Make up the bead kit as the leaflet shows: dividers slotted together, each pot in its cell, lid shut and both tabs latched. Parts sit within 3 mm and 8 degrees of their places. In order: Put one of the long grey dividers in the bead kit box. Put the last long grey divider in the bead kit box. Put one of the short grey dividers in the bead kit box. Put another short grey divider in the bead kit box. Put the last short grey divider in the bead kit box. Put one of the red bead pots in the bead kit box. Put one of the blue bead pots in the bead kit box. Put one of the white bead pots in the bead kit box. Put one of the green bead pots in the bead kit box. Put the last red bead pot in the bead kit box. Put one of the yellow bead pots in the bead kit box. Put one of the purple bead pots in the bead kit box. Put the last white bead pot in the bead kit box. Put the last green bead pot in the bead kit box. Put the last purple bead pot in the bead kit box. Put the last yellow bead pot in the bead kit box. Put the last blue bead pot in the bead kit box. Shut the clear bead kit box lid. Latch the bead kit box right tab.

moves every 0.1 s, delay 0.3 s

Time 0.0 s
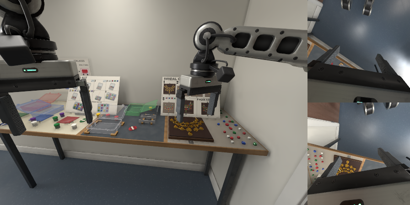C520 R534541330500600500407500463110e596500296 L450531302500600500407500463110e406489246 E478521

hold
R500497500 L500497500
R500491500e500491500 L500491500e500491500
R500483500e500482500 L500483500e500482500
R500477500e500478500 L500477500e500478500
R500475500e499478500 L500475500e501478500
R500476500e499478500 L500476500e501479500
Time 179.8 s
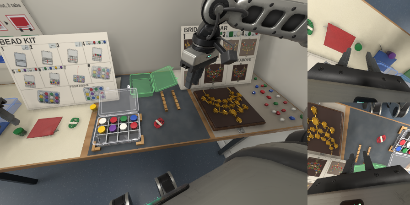C548 R535565330500600500418500443026e603519308 L369589304500600500408500461046e378519234 E477549

L501508500
L502517500501500499500
L502521500e500506503
L501520500500500500500e501505506
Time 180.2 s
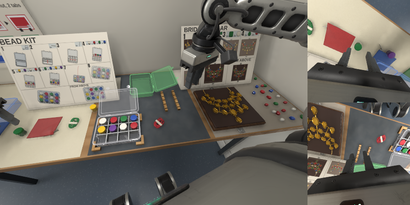C548 R535565330500600500418500443026e603519308 L369589304499600500408499461046e378519234 E477549

L500514501e501504503
L500507500e500503501
L500502500
hold
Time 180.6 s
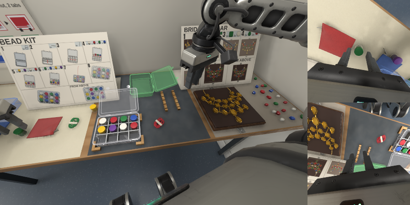C548 R535565330500600500418500443026e603519308 L370598304500600500408500461046e378522235 E477549

L500500500500500500476
hold
hold
hold
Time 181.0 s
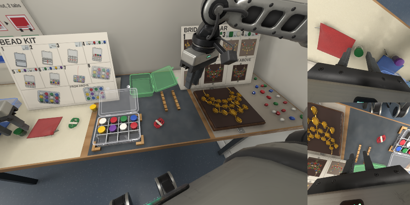C548 R535565330500600500418500443026e603519308 L370599304500600500408500461046e378522235 E477549

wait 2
L500489500
L501478500
L508471500
L517472499500501501500
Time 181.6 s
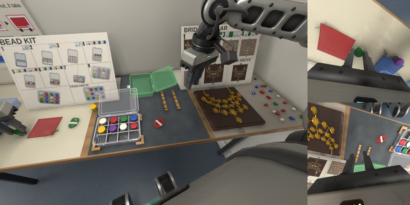C548 R535565330500600500418500443026e603519308 L370599304500600500408500461027e378522235 E477549

L530480497499503502500
L542489495499504502500e501490498
L549496495499505502500e503489503
L550499495499505502500
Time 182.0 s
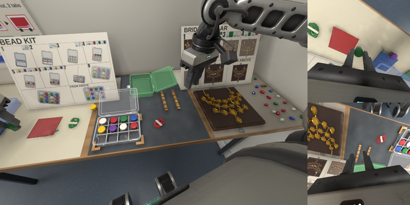C548 R535565330500600500418500443026e603519308 L375587303499600501407499462027e377518233 E477549

L550500495499504502500
L550500495499504502500
L549500495499505502500
L549500495499505502500
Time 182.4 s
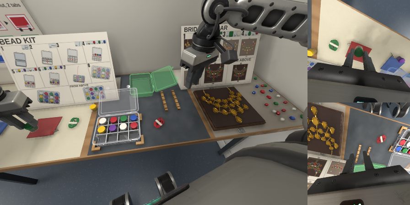C548 R535565330500600500418500443026e603519308 L397585301495600499405495469027e378513234 E477549

L550500495499504502500e514491526
L550500495499504503500
L549500495499505503500
L549501495499505502500
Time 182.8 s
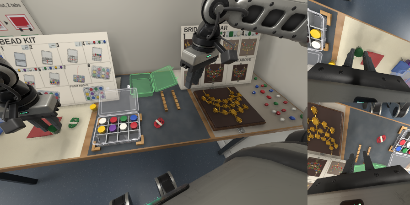C548 R535565330500600500418500443026e603519308 L419585299491600499403491476027e382511242 E477549

L548501495499504502500
L545502496500504502500e528495530
L534506497500503501500e523498523
L521509498
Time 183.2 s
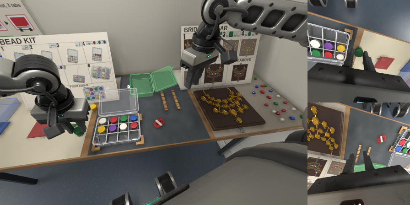C548 R535565330500600500418500443026e603519308 L440585296486599498402486483027e391508256 E477549

L509507499
L502502500500501500500
hold
L500500500500500500500
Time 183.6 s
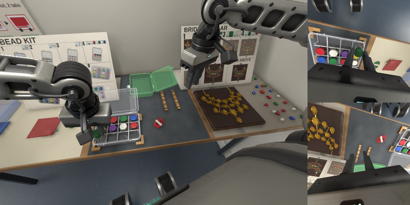C548 R535565330500600500418500443026e603519308 L453588295484599498402484486027e401507266 E477549

L500500500
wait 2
L499506500
L499513500
L499515500
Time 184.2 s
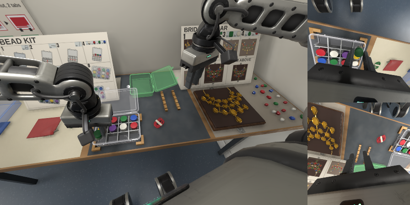C548 R535565330500600500418500443026e603519308 L453588295484599498402484487027e402508267 E477549

L500513499
L500510500
L500507500
L500504500
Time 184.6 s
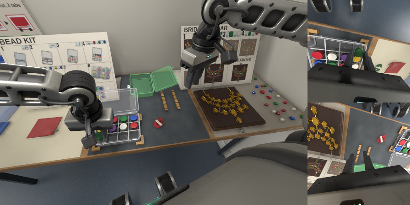C548 R535565330500600500418500443026e603519308 L453593295484599498402484486027e402510267 E477549

L500502500499500500512
hold
L500500500500500500500
hold
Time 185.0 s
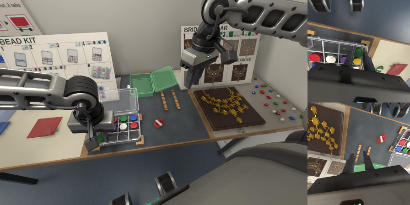C548 R535565330500600500418500443026e603519308 L453596295484599498402484487027e402512268 E477549

hold
hold
L500489500
L497480500500499500500
L484485499500497500500
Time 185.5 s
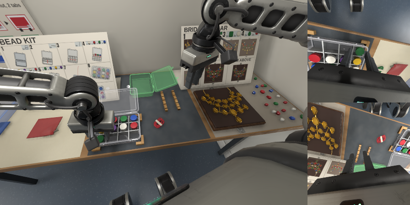C548 R535565330500600500418500443026e603519308 L453596295484599498402484487039e402512268 E477549

L468495499501494499507
L456499498501491498500e472498469
L451500498501490498500
L449499498501490498500
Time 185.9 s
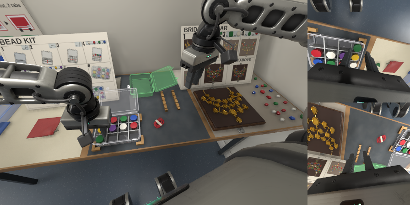C548 R535565330500600500418499443026e603519308 L450590295484599498402484485039e399509265 E477549

L448500498501490499500
L448500498501490499500
L448499498501490499500
L448499498501490499500
